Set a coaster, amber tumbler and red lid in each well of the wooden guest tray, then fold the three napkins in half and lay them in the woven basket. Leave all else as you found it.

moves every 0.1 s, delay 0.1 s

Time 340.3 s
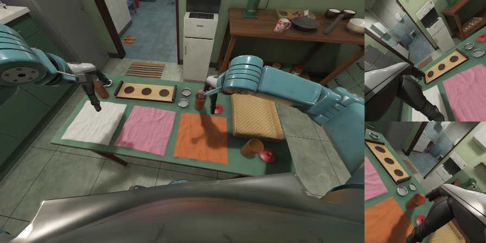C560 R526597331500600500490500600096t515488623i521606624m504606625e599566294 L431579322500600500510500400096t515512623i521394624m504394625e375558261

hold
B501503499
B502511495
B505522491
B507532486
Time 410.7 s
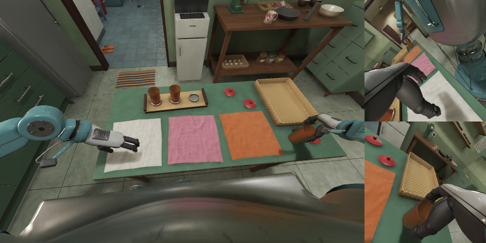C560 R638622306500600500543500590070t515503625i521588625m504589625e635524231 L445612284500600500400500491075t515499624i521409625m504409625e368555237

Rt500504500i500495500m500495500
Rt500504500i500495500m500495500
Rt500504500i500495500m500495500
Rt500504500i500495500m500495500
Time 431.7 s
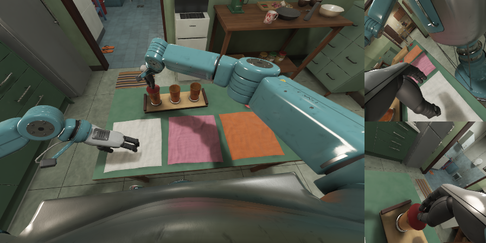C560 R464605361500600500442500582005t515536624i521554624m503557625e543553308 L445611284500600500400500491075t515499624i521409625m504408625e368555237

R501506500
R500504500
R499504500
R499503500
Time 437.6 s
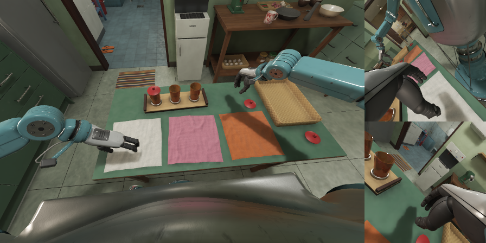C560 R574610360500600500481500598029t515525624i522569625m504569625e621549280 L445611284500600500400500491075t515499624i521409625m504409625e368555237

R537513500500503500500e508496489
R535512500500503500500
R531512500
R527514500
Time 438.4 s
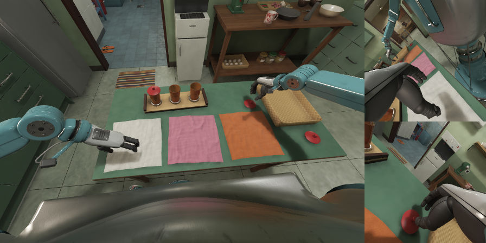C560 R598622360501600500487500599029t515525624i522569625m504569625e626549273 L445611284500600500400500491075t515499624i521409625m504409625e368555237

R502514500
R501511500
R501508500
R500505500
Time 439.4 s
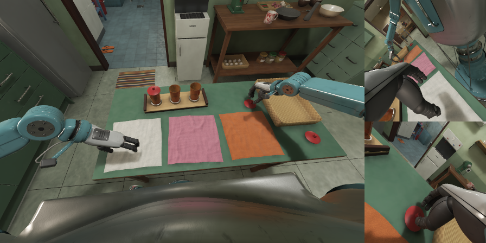C560 R599629360501600500487500599029t515525624i522569625m504569625e624552274 L445611284500600500400500491075t515499624i521409625m504409625e368555237

R501509500500500501500
R501511500
R500509500
R500505500
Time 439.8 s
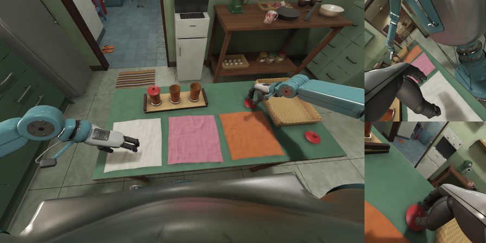C560 R599632360500600500487500599029t515525624i522569625m504569625e624553274 L445611284500600500400500491075t515499624i521409625m504408625e368555237

hold
hold
Rt500502500i500497500m500498500
Rt500505500i500495500m500495500
hold
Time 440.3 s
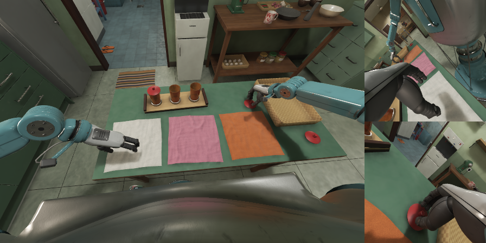C560 R599633360500600500487500599027t515526624i522568625m504568625e623553274 L445611284500600500400500491075t515499624i521409625m504408625e368555237

Rt500504500i500495500m500495500
Rt500504500i500495500m500495500
Ri500495500m500495500
Rt500503500i500494500m500495500
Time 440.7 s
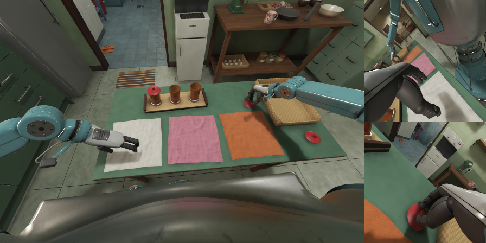C560 R599633360500600500487500599016t515531624i522561626m505562625e623553274 L445611284500600500400500491075t515499624i521409625m504409625e368555237

Rt500504500i500494500m500495500
Rt500504500i499494500m500495500
Rt500502500i499494500m500497500
Ri500498499m500499499
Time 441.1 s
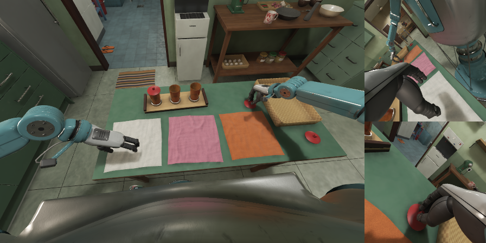C560 R599633360500600500487500599008t515534625i521555626m504557626e623553274 L445611284500600500400500491075t515499624i521409625m504409625e368555237

Rt500506498i500497498m500498498
Rt500508497i500497497
Ri500497499
Rt500507498i499496499m500496499
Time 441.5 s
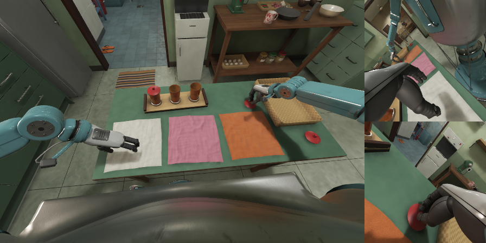C560 R599633360500600500487500599006t515535624i521554625m504558625e623553274 L445611284500600500400500491075t515499624i521409625m504409625e368555237

hold
hold
Ri500497499
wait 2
R500498500
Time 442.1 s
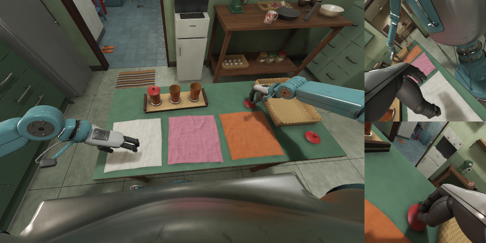C560 R599633360500600500487500599005t515535624i521553625m504557626e623553274 L445611284500600500400500491075t515499624i521409625m504408625e368555237

R500495500
R500490500
R500485500
R497479500
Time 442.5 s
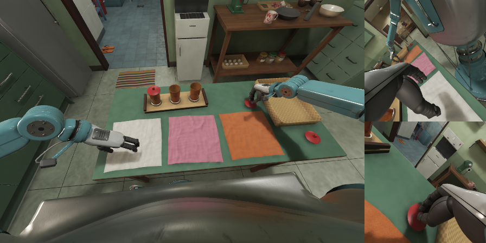C560 R599631360500600500487500599005t515535624i521553625m504557626e624553274 L445611284500600500400500491075t515499624i521409625m504408625e368555237

R493475500
R484474501500499500500
R475475501500498500500
R467478502500497500500e496494509
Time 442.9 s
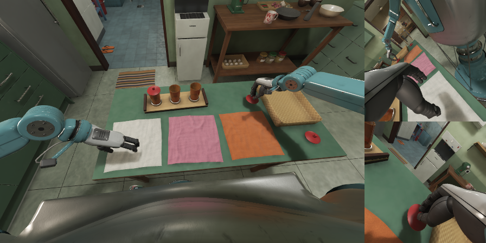C560 R597623360500600500487500599005t515535624i521553625m504557626e625549273 L445611284500600500400500491075t515499624i521409625m504408625e368555237

R463481502499497500500
R462483502499497500500
R461483501500496500500
R461483501500496501500
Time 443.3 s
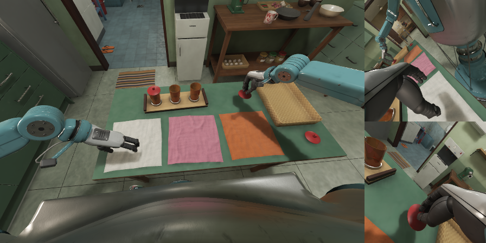C560 R581613361500600499482501598005t515535624i521553625m504557626e623548277 L445611284500600500400500491075t515499624i521409625m504409625e368555237

R461483502500496501500
R461484502500495500500
R461483502500495500500e486496518
R462483502500495500500e485495518
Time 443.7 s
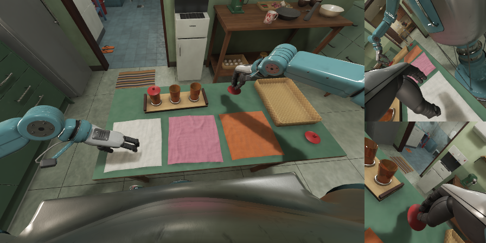C560 R564606362500600500476500597005t515535624i521553625m504557626e618548284 L445611284500600500400500491075t515499624i521409625m504408625e368555237

R461483501500495500500e483496519
R460485501500495500500
R460489502500495500500
R459492502500495500500
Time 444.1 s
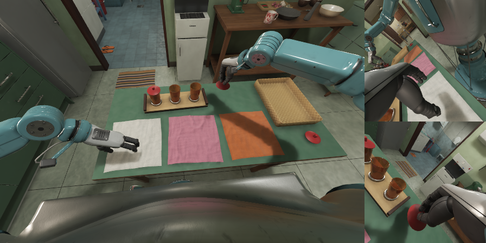C560 R548599362500600500469500595005t515535624i521553625m504557626e611546292 L445611284500600500400500491075t515499624i521409625m504408625e368555237

R459496502500495500500
R458498502500495500500i500498499m500495497
R458499502500495501500e472500517
R458500502501495501500e471499516
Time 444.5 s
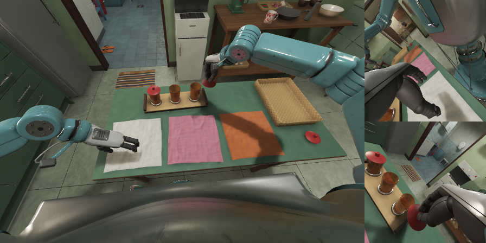C560 R530596363500600499462501593005t515535624i521553625m504557625e600547300 L445611284500600500400500491075t515499624i521409625m504409625e368555237

R458500502501496500500
R459500501500497500500
R460500501500497500500
R463500501500497500500
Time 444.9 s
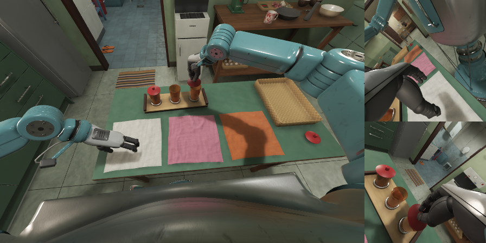C560 R512596364500600500457500590005t516535624i521553625m504557625e587547306 L445611284500600500400500491075t515499624i521409625m504408625e368555237

R466500501
R470501502501499500500
R474504501
R480508501
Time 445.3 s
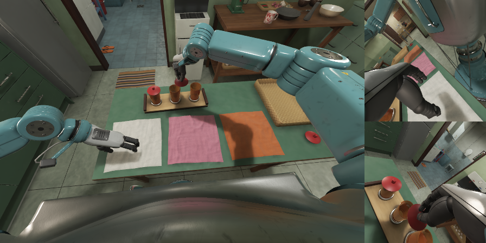C560 R499596365500600499454501589005t516535624i521553625m504557625e574548310 L445611284500600500400500491075t515499624i521409625m504408625e368555237

R486511501e486502501
R492512500
R497511500
R499509500
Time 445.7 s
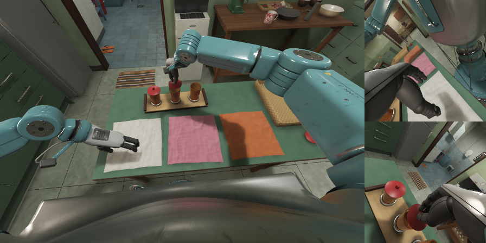C560 R491601365500600500454500589005t516535624i521553625m504557625e568549310 L445611284500600500400500491075t515499624i521409625m504409625e368555237

R499506500
R500503500
hold
hold
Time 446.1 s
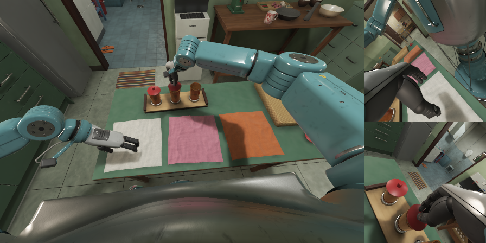C560 R490604365500600500454500589005t516535624i521553625m504557625e567551310 L445611284500600500400500491075t515499624i521409625m504408625e368555237

R500501500
R499503499t499507498m501496499
R499505499
R500506499
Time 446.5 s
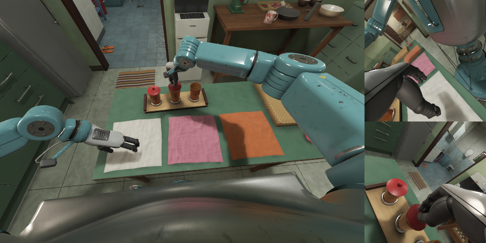C560 R490604365500600500454500589005t516535624i521553625m504557625e567551310 L445611284500600500400500491075t515499624i521409625m504408625e368555237

R500506499
R500505500
R500504500
R500504500
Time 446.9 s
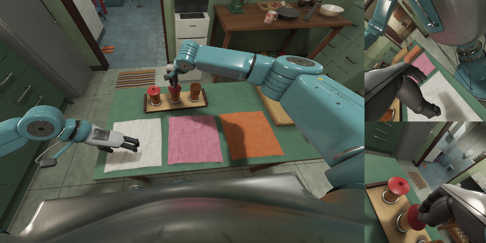C560 R490607365500600500454500589005t515535624i521553625m504557626e567553310 L445611284500600500400500491075t515499624i521409625m504408625e368555237

R500504500
R500503500499500500500
R500500500500500500500t499508498m500495498
R500500500500500500500
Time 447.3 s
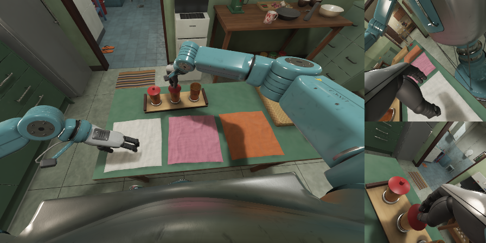C560 R490607365500600500454500589005t515535624i521553625m504557625e567553310 L445611284500600500400500491075t515499624i521409625m504409625e368555237

hold
Rm500494497
hold
hold
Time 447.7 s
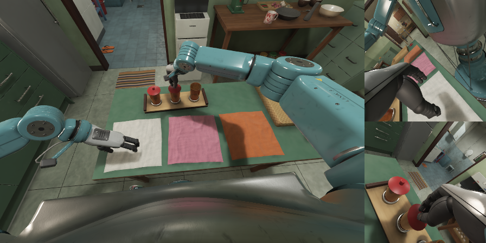C560 R490607365500600500454500589005t515535624i521553625m504557625e567553310 L445611284500600500400500491075t515499624i521409625m504408625e368555237

Rt500506498m500496498
Rt500502500i500499500m500499500
Rt500499500i500501500m500501500
Rt500499500i500502500m500501500
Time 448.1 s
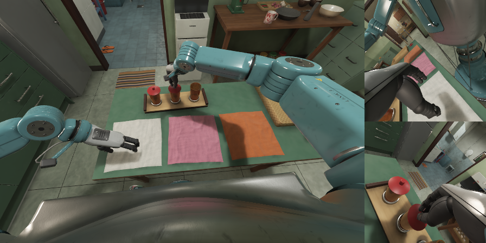C560 R490607365500600500454500589006t515535624i521553625m504557625e567553310 L445611284500600500400500491075t515499624i521409625m504409625e368555237

Rt500498500i500502500m500502500
Rt500497500i500503500m500503500
Rt500494500i500508500m500506500
Rt500491500i500513500m500510500
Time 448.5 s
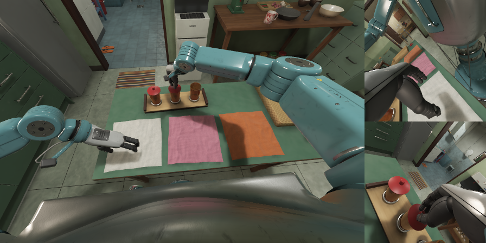C560 R490607365500600500454500589011t515532624i521556625m504560625e567553310 L445611284500600500400500491075t515499624i521409625m504408625e368555237

Rt500493500
Rt500496500
hold
hold
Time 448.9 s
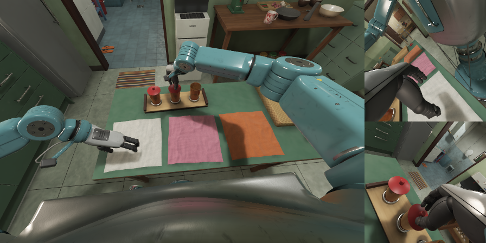C560 R490607365500600500454500589029t515525624i522568625m504569625e567553310 L445611284500600500400500491075t515499624i521409625m504408625e368555237

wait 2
R500497500
R500494500
R501490500
R502487499
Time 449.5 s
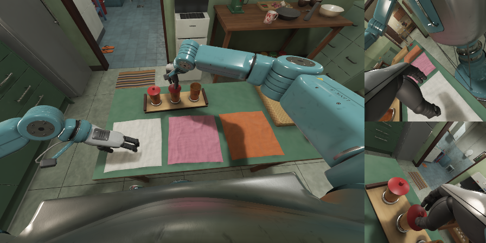C560 R490606365500600500454500589030t515524624i522568625m504569625e567553310 L445611284500600500400500491075t515499624i521409625m504409625e368555237

R506484498
R512483496
R520487493
R528492491
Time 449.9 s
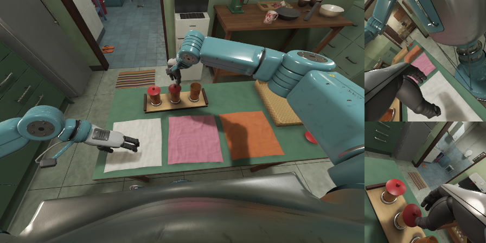C560 R494599364500600500454500589030t515524624i522568625m504569625e571550310 L445611284500600500400500491075t515499624i521409625m504409625e368555237

R535497489499501500500
R540500487499503500500e539497489
R544502485499504500500
R546501485500505500500
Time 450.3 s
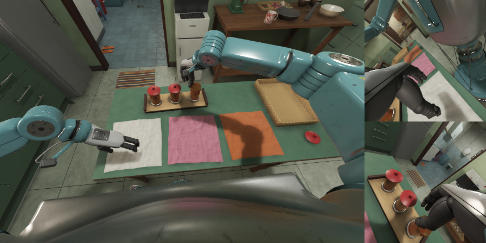C560 R509598359500600500456500590030t515524624i522568625m504569625e585549307 L445611284500600500400500491075t515499624i521409625m504408625e368555237

R546502485500506500500
R546502485499507500500
R546502485499508499500
R546503484499508499500e535494474
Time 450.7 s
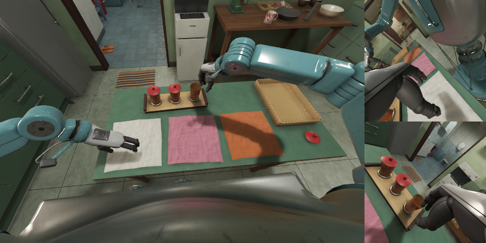C560 R529599352499600500465500594030t515524624i522568625m504569625e602549298 L445611284500600500400500491075t515499624i521409625m504409625e368555237

R545505485500508500500
R545506485500509500500
R546507485499510500500
R546507485499510500500
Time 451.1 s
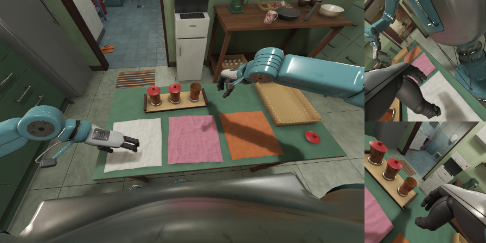C560 R546600346499600500475500597030t515524624i522568625m504569625e616548286 L445611284500600500400500491075t515499624i521409625m504409625e368555237

R545507485500510500500
R545508485500510499500
R545508485500510499500
R546507485500510500500
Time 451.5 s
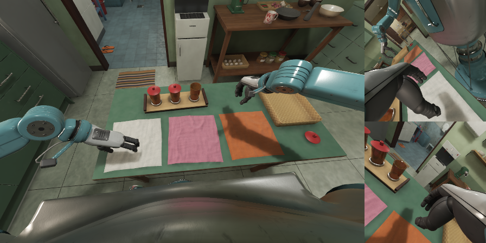C560 R568604339500600500492500600030t515524624i522568625m504569625e627545271 L445611284500600500400500491075t515499624i521409625m504409625e368555237

R546507485500510500500
R546507485499510500500
R545508485499510500500
R545508485500510500500
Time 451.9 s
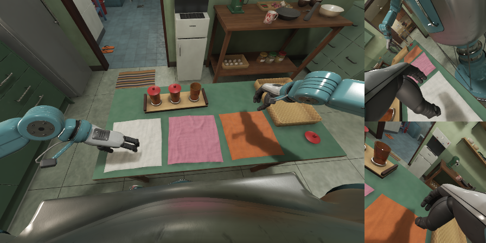C560 R588607332499600500507500600030t515524624i522568625m504569625e633541256 L445611284500600500400500491075t515499624i521409625m504409625e368555237

R546507485500510500500
R546507485500510500500
R546508485500510500500
R545507485500509499500e501492478
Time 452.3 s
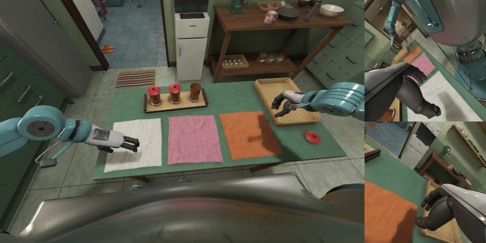C560 R607610326499600500521500598030t515524624i522568625m504569625e636535244 L445611284500600500400500491075t515499624i521409625m504409625e368555237

R545507485500508499500e500495479
R546507485500508500500
R546507485500508500500
R545507485500507500500
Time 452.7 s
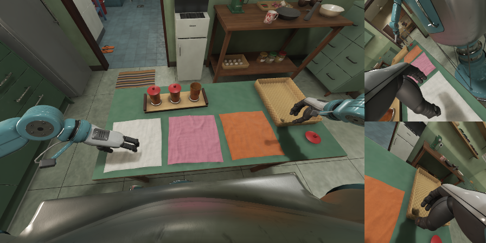C560 R624615320499600500533500595030t515524624i522568625m504569625e634533236 L443613284500600500400500490075t515499624i521409625m504408625e367557237

R543507486500506500500
R541507487500505500500
R537506488499504500500
R534505489500503499500
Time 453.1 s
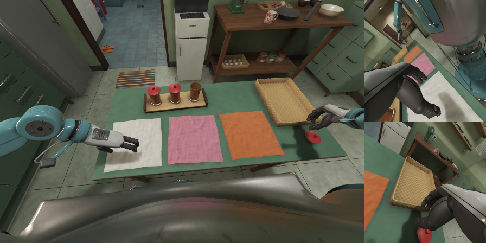C560 R645616313499600500541500591030t515524624i522568625m504569625e635528230 L445611284500600500400500491075t515499624i521409625m504409625e368555237

R530506490500502499500
R527508490
R522511493
R517514495
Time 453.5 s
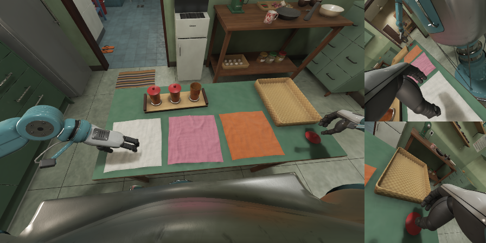C560 R657619309500600500543500590030t515524624i522568625m504569625e635526231 L445611284500600500400500491075t515499624i521409625m504409625e368555237

R511515497
R506515498
R502513499
R501510500
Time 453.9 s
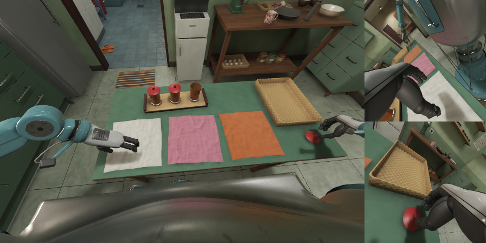C560 R661625307500600500543500590030t515524624i522568625m504569625e636528234 L445611284500600500400500491075t515499624i521409625m504409625e368555237

R501508500
R500506500
hold
R500501500
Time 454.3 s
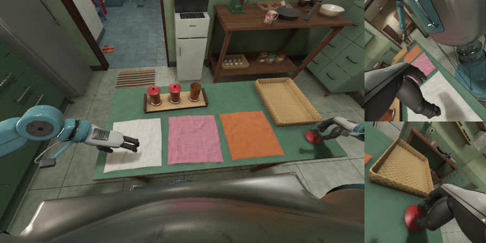C560 R661628307500600500543500590030t515524624i522568625m504569625e636531235 L445611284500600500400500491075t515499624i521409625m504408625e368555237

hold
hold
R500506501
R499510501
R500511501
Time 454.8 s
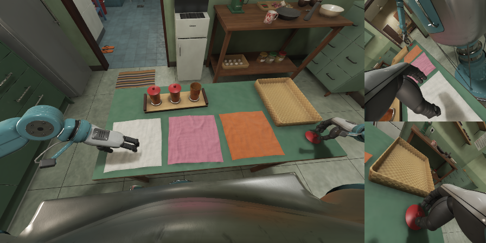C560 R661630307500600500543500590030t515524624i522568625m504569625e636531236 L445611284500600500400500491075t515499624i521409625m504409625e368555237

R500509500
R500506500
hold
hold
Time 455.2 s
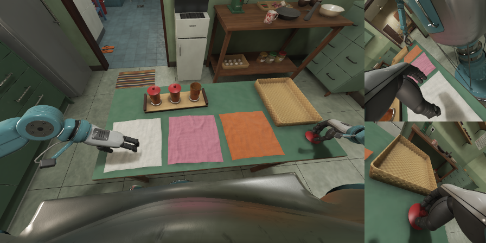C560 R661633307500600500543500590030t515524624i522568625m504569625e636534237 L445611284500600500400500491075t515499624i521409625m504409625e368555237

hold
Rt500506500i500497501m501495500
hold
Rt500506500i500496500m500495500
Rt500505500i500494500m500495500
Rt500504500i500494500m500495500
